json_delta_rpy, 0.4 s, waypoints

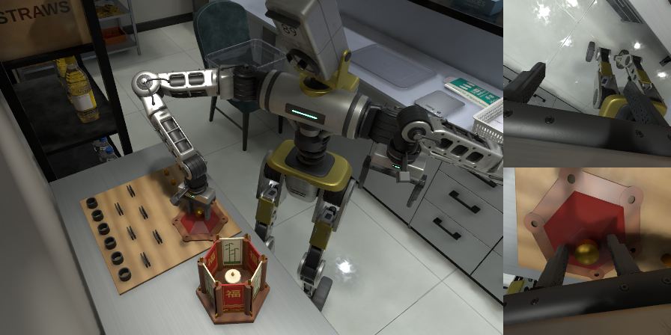R 312 -246 56, 0 0 -100, 4 -100 0, 55. L 220 271 354, 0 0 -100, 0 -100 0, 110. Base. Camera 925 259 1010, -65 -33 -69, -48 88 3

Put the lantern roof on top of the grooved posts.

{"right": {"position": {"x": 0.2, "y": 0.3, "z": -0.4}, "grip": 0.14}, "left": {"position": {"x": -0.3, "y": 0.0, "z": -0.3}}, "base": {"forward": -0.1, "left": 0.0, "turn_left": 0.0}}
